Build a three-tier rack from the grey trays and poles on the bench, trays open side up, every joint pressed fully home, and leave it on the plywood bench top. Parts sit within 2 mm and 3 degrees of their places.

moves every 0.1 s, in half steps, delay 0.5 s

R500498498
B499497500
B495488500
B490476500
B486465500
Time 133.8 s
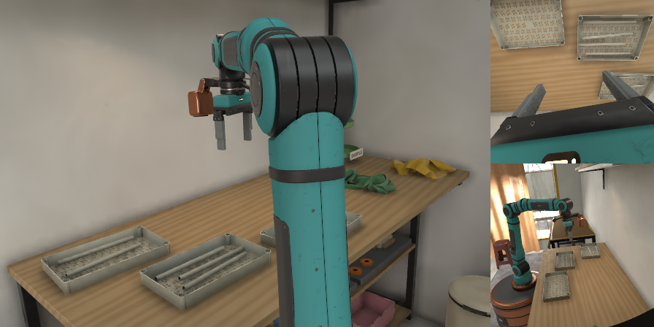C515 R493559517500600500446500416110

B483455500
B480448501
B477443501
R500496496 B476440500
B476439500
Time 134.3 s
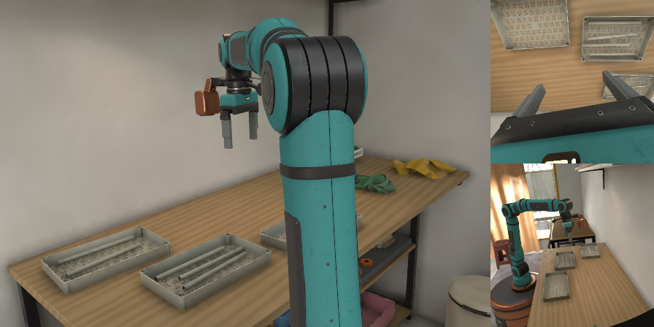C515 R501559523500600500446500416110

B477442500
B479447500
B482454500
B485463500
B489474500
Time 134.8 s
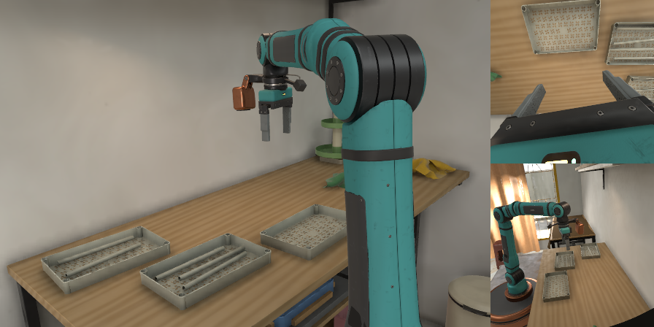C515 R527559542500600500446500416110

B494486500
hold
hold
hold
hold
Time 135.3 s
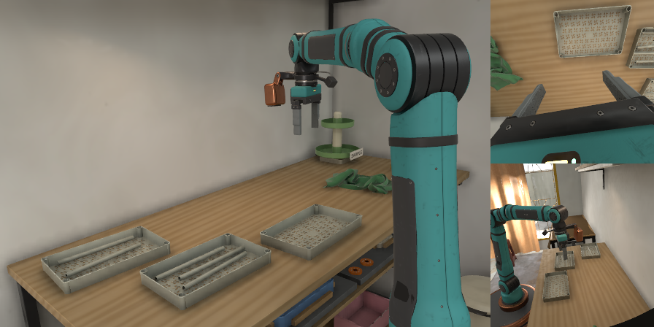C515 R547559556500600500446500416110

R495500490498506500460
R484504477496512500460
R467508460492522499460
R458512449490530499460
R448516440488536499460
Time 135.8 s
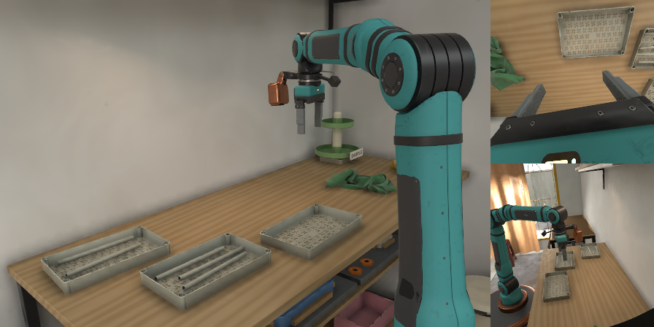C515 R547559556500600500446500416110

R446518436486538499475
R445518434486538499500
R443518432484540499500
R443518432484540499500
R443518434484540499500
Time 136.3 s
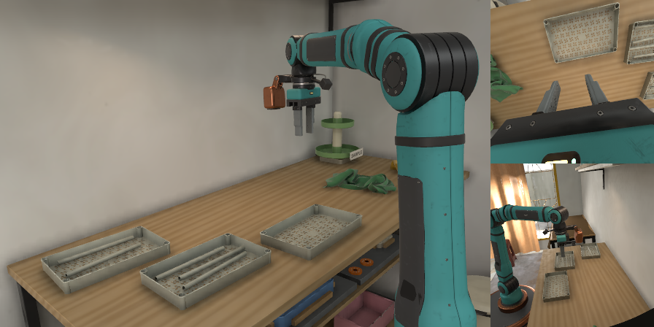C515 R540562548500600493431495427029

R443518434486538499500
R443516434486540499500
R443516434486540499500
R443518434486540501500
R442518436486538501500
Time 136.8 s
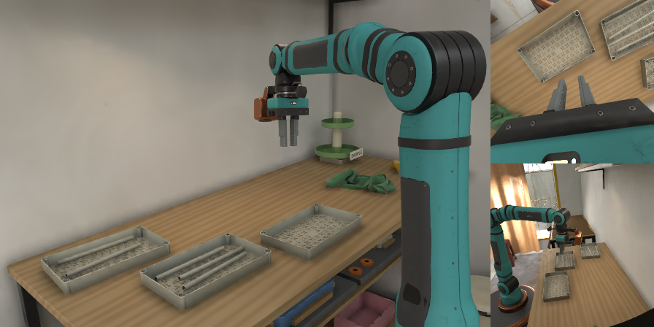C515 R527567533498598482412489454024

R441518434486540501500
R440516436484540499500
R441516434484540499500
R440516436486540499500
R442518436486540499500
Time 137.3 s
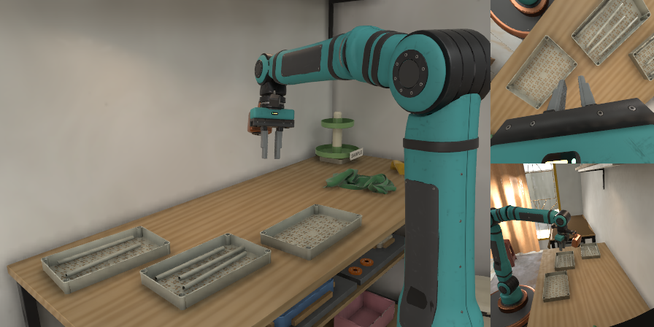C515 R513572518491596473402487485024

R442518436486540501500
R440518436486538501500
R440516436486538501500
R440518438486540499500
R440518438484540499500
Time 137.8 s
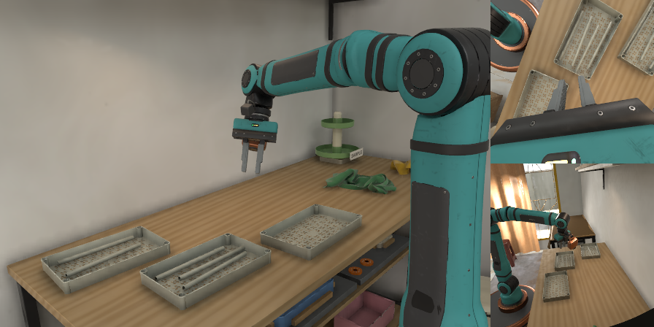C515 R499576504483592466402489518024

R440516440486540499500
R444516442486538499500
R448514444488536501500
R459512455490528501500
R470508468492520501500
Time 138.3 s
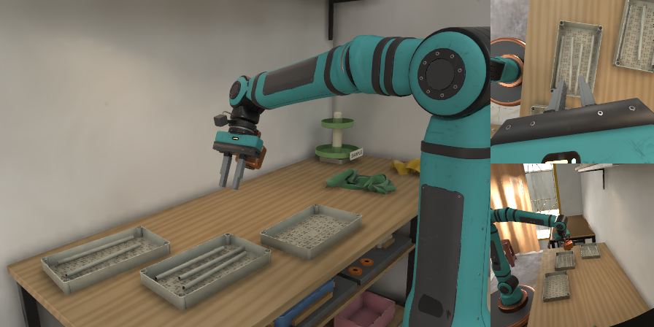C515 R485581489472588462413494549024

R485504483496512500500
hold
R500496498
hold
hold
